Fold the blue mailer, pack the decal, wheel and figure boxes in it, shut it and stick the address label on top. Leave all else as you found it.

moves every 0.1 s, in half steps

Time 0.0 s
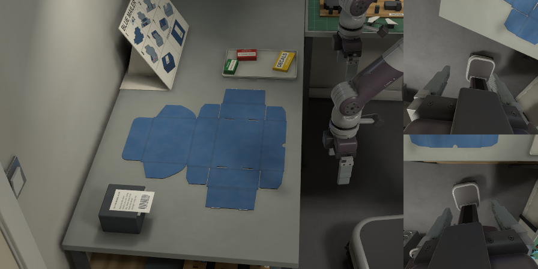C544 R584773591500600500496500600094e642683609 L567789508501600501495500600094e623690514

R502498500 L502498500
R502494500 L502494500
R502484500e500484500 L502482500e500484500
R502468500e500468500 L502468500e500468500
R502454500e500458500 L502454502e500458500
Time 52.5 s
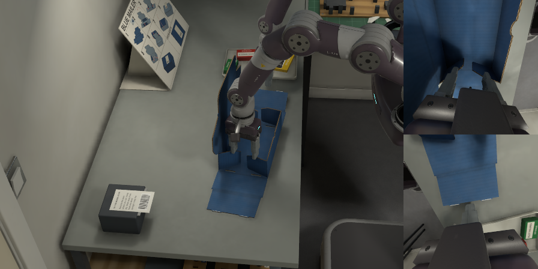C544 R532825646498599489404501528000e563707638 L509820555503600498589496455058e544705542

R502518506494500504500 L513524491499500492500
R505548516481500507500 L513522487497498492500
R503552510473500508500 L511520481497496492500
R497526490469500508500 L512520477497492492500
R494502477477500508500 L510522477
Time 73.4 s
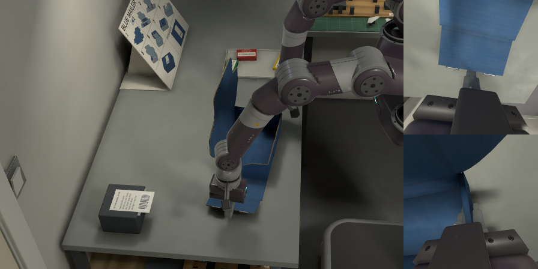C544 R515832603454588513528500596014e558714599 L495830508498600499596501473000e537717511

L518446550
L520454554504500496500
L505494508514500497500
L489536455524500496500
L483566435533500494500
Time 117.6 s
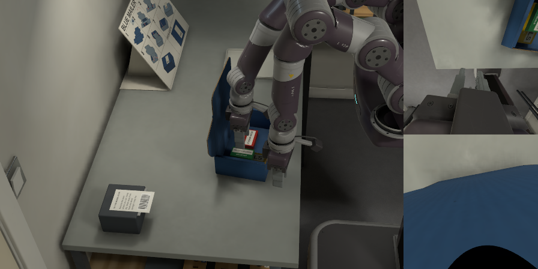C544 R506814568499600500528500596050e545701582 L529801511500600500536500593028e543674512

R510440527498478500500 L478480520502532500500
R513450535496460500500 L476480522506536498505
R517458543496452500500 L476478524508538501500
R520464548496448502500 L476478524508538501500
R522468552496448502500 L476478524508540503500
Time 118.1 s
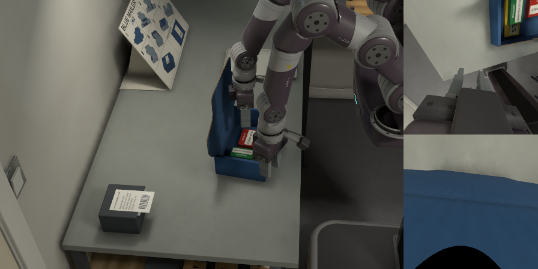C544 R509802577499600497494503600047e549688590 L523796516501600504563496577033e545672514

R524470556496448502500 L476476522508540503500
R524472558496448504500 L476476522506538502500
R524474558496448504500 L476478522506538502500
R522474560496448504500 L476478524506540504500
R524474558496448504495 L476478522506538504504
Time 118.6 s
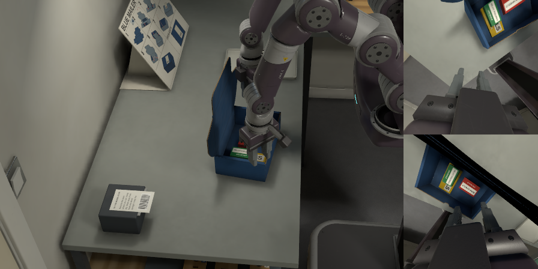C544 R515795592498600492450506586047e554680601 L516791522502599510587494550033e546670516

R524472558496446506500 L474478522504538504500
R524472558496446506500 L476478522504538504500
R524474558498448506500 L476478522506538504500
R524474558497448508500 L476478522506538504500
R524472558497448508500 L476478522506538504500
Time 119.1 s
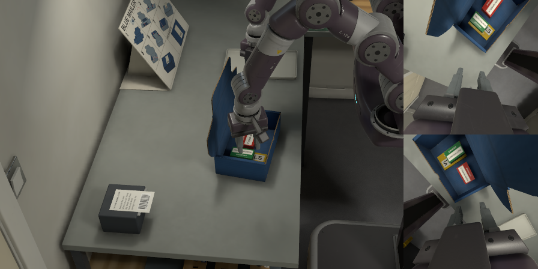C544 R521788607497599487415505553042e560673612 L509785528502599514599496517037e547670517

R524472558497448508500 L476478522506540504503
R522474558495448508497 L476478522506538506500
R520476552497452508497 L478480520506534506500
R514486531500470506500 L487486511504520504500
R507494511
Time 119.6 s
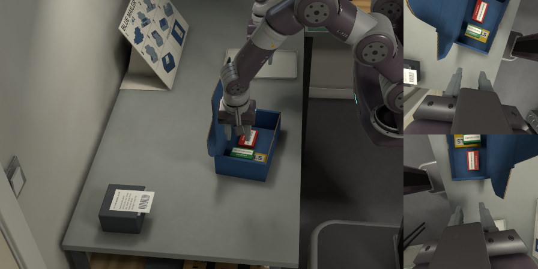C544 R525782621497598483401499515039e566669620 L503781533503598518599500486040e546670519

L500498498500500500500
hold
hold
hold
B500501498
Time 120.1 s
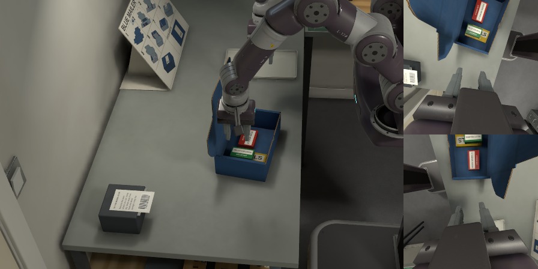C544 R526782621497599483401499514039e566669620 L503781533503598518599500486040e546670519

B497510487
B494523470
R502496494500500500500 B492534457
B491535455
B493527465
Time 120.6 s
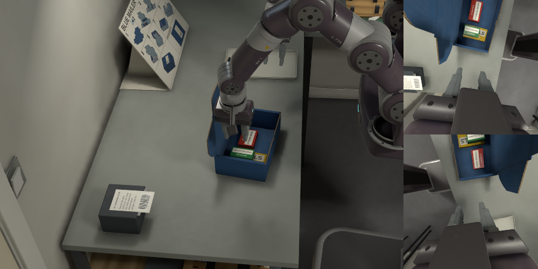C544 R535782617495599484403499526039e574669614 L502781533505598517597500474040e544670515

B496513483
hold
R501504514
hold
hold
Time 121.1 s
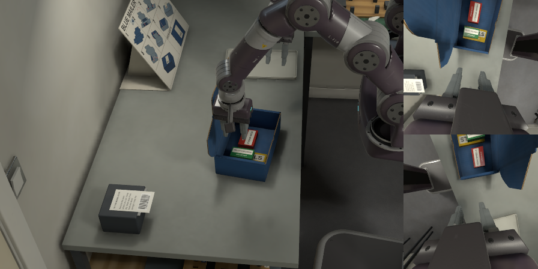C544 R536782619495598483404500528039e576669612 L502781535505598517596499472040e543670514

hold
hold
hold
hold
hold
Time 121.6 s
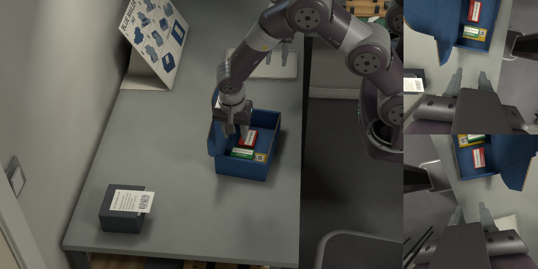C544 R536782618495598483404500528039e576669612 L502781534505598517596500472040e543670514

hold
R462490495 L479498508
R420484492 L456498519
R396484496 L444500526
R396490502 L444502528
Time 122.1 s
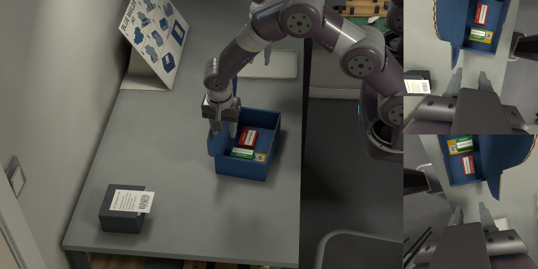C544 R520779617495599484404500528039e570673611 L493781539506598517596499472040e539674516

R403494507 L446500528500500502500
R417494510 L452498524
R445496508 L469496518
R474498504 L483498509
hold
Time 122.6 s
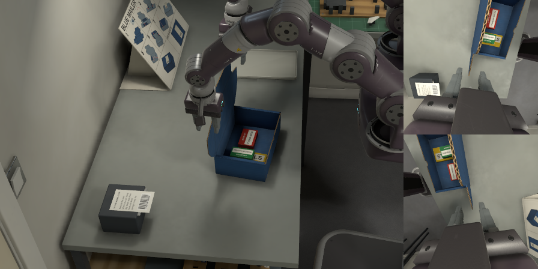C544 R504779619495599484404500528039e561682612 L483781543505598517596500472040e534681519

R500498498500500500500
R502498498
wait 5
R502498498
hold
hold
hold
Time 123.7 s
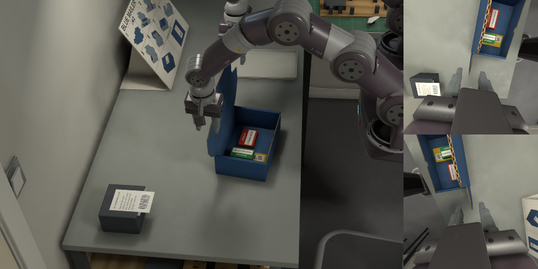C544 R504779619495599484404500528039e561683612 L483781543505598517596500472040e534681519

R500522496500500500497 L502522504500500500496
R499544492 L501544508500500500484
R499550490500500500488 L501548510
R499536492500500500464 L501536508500500500476
R502518496 L504518504
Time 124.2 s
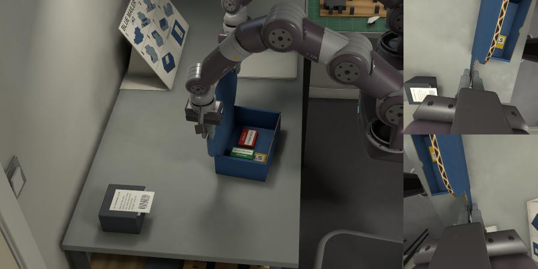C544 R503788617496599483404501528002e558688612 L483790545505598517596500472002e531686521

L506508500
hold
R500506498500504500500 L504508502500498500500
R506506496500516500500 L508508501500486500500
R513506493500532502500 L516508499500470502500
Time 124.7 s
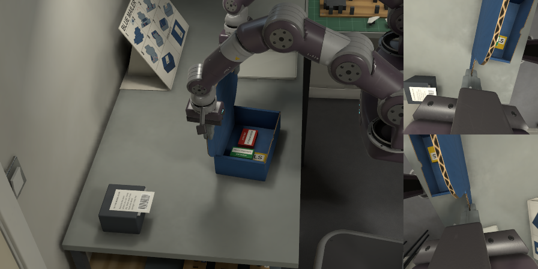C544 R504788617495599484405500532002e558687612 L483790545504598517597500476002e531686521

R521508490500546502500 L524508498502456502500
R525508486500554502500 L530508500502446502500
R525508484502560502500 L532510502500440502500
R523508482504564502500 L534510505498438504500
R524508478506564502500 L535510509498438506500
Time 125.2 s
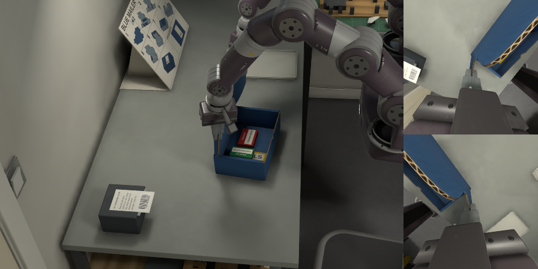C544 R509788614483598490431495572002e563681608 L489790544491598517597504525002e536679521

R526510476506564506500 L537512509499438508500
R524510474501562510500 L539514513505440510500
R524512472497560514500 L539514515509442511500
R520510473493552514500 L533514517514450507500
R516510475489544511500 L527512516518458503500
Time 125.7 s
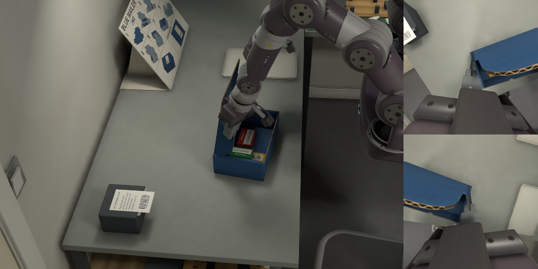C544 R515790608469595503481491598002e567676601 L497792547473595513569509572002e543674526

R514508475487542511500 L527512516520460504500
R514510473487546513500 L529512518522456504500
R512508471485550513500e524516476 L527512520522452504500e533522494
R506508472487552511500e510510473 L522512524520450504500e523514520
R504508474489550511500e502510470 L518512523518450505500
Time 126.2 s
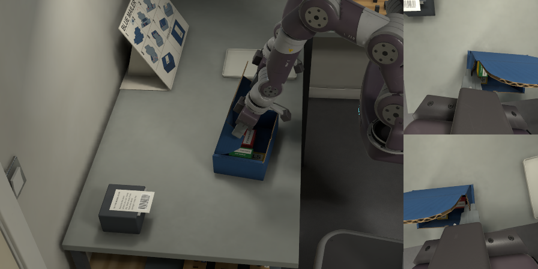C544 R517792602459591510525501597002e571678595 L503794550460591514532499595002e552678527

R508508477493542514500 L518512521515456507500
R511512481499530518500 L519516515513470513500
R517516485502516524500 L521522510512484521500
R523522488506506529500 L526528502510496527500
R525526488512496531500 L528532496508504533500
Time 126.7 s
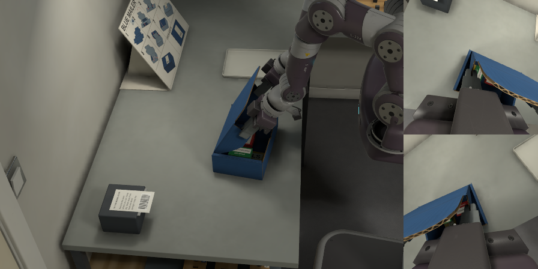C544 R520797599445581521547510587002e574685588 L508798552442580512508491599002e559685531

R525528490516490533500 L525534494505508535500
R523528494518486531500 L521534494503512534500
R516524495516488527500 L518532495500512530500
R512520495512490521500 L514524499500508524500
R508512495511492513518 L510516501499506514500
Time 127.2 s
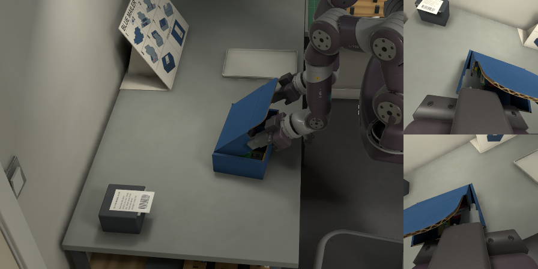C544 R525804598424560525539510592002e573701584 L512806549422560520517490598002e560702536

R506504494510492505500 L506508502500504506500
R508494495508490501500 L504504500498502502500
R526480496508490499500
R538472507507490492500
R527476540500490478500
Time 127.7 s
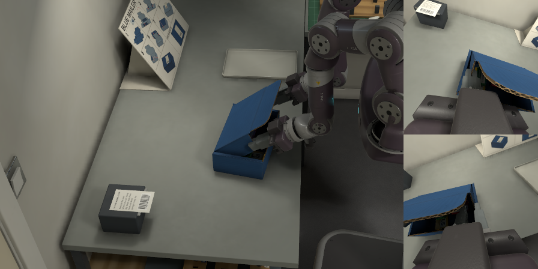C544 R530801598422558523531503595020e575699584 L513807550421557521520492598002e560704537

R505486571491490465500
R478492579488492453500
R457494567488494449500
R438496549490496447500
R433498535494496449500
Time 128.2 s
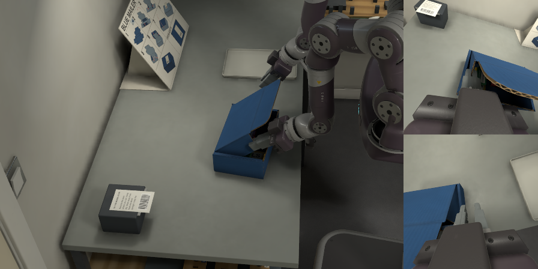C544 R523799615450586512525500597020e574685603 L513807550420557520519492598002e560704537

R455496517494498467500e446490518 Le535502465
R484498501e463492509
R502498498500500498500
R502498498 L504500498
hold
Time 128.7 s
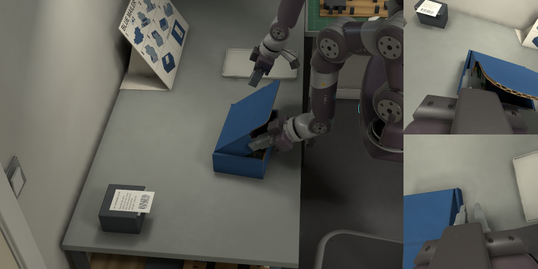C544 R517799617463592510523499597020e566683605 L513807550420557520519492598002e565705533

hold
hold
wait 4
R500498500500500500540
R494498502500500494540
R488500501499498490540
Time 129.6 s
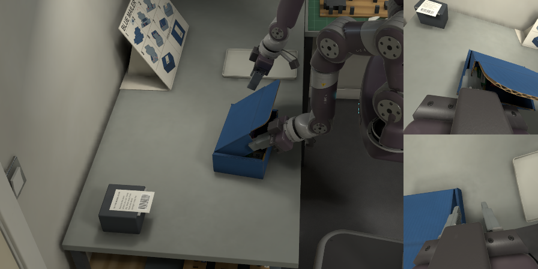C544 R516799617464593510523498597060e565683605 L513807550420557520519492598002e565705533

R478500494493496489520
R476498494493498489500
R486498503499500488500e478502502
R489500507503500488500
R485498507503500488500
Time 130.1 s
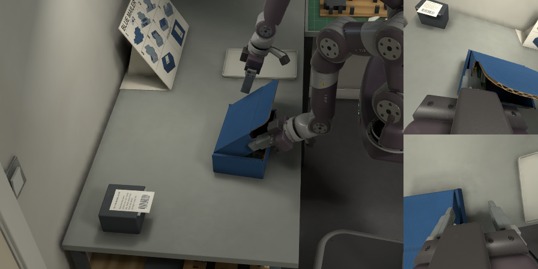C544 R512800618474596507521499598080e559683607 L513807550420557520519492598002e565705533

R484498501499498488500
R482500499497498488500
R473500492495494488500
R454504472487488485500
R442508447479482486500
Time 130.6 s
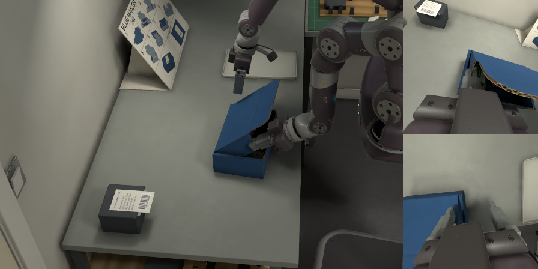C544 R505800616486599501517501599080e554689606 L513807550420557520519492598002e565704533

R445510426472478494500
R455510410468476504500
R463510407465478507500
R465514405467480508500
R467520403473482506500
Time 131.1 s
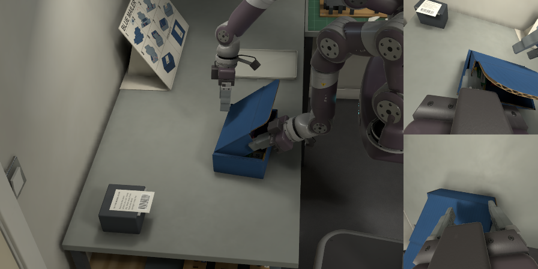C544 R493803594490596473497527596080e548701603 L513807550421557520519492598002e565704533

R471528406482486505500
R477534408
R486532425496498504500
R493520455
R499506482500500502500
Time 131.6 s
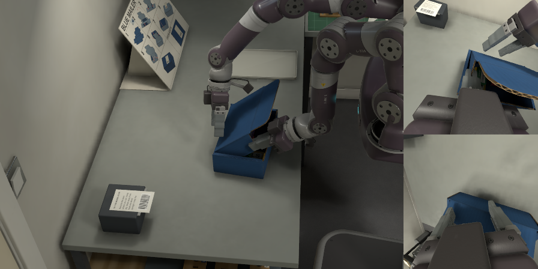C544 R487811574490593464490535593080e545712594 L513807550421557520519492598002e565704533

R500502496
hold
hold
hold
R510502505500498500500 L502504498500500500500
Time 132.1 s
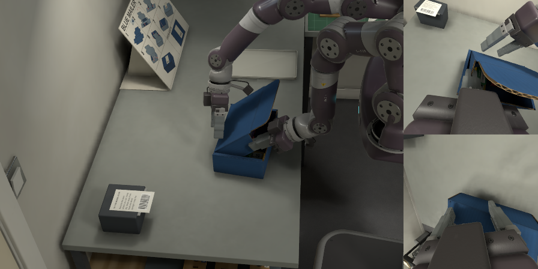C544 R487811574490593464490535593080e544712594 L513807550420557520519492598002e565704533

R513508511500496500500 L504508498500498502500
R511514509 L506518496502498506500e488526521
R506520504e500510502 L508526497502500506500e484538525
R502520500e498510500 L508532497502500506500e486542521
R502520500 L508530499502500502518e491536517
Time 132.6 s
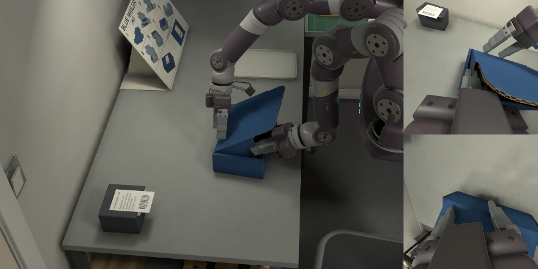C544 R488814575490592463488536593081e544714595 L514811549415549521520492598002e563713537

R502518498 L506522498e493520510
Le500502502
L500500500
L504498498
Re499504492 L525488490500500498500e505484510
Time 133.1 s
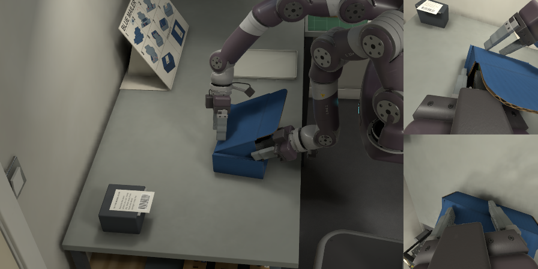C544 R488815575490592462488537592081e544715596 L515813549416550521520492598020e563715538

Re500504494 L540478479496500494500e501468514
R504512500 L524476452489504481500
R504516500 L500482426482508467527
R504522498 L496486417479512456500
R502526498 L507488428480512452540
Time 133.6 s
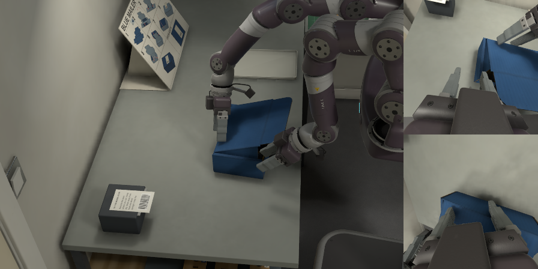C544 R489817575491592462488537592081e544716596 L520808534434572518525498597061e556699528

R502526500 L520490449482508448540
R500522502 L527492466484504447518
L532492474484502445500
L536492479484500445500
L538492481484500447500
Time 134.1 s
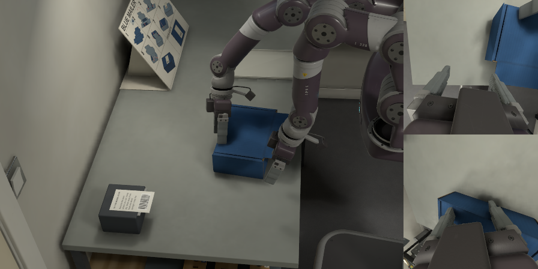C544 R489819575491592462488537592081e543718596 L528806526475597509527498596094e553682518

L535494485484500453500
L523496490488500469500
L512498497493500483500
hold
L500500500
